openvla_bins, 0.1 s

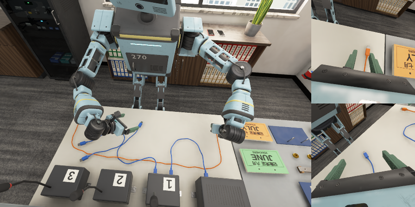R -144 100 793, 55 -5 83, 72 53 -45, 110. L 354 134 848, 5 -1 100, 99 11 -5, 36. Base. Camera 789, 3 -64 -77

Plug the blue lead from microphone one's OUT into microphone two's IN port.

133 131 134 125 119 120 255 128 128 128 128 128 128 83 128 128 128
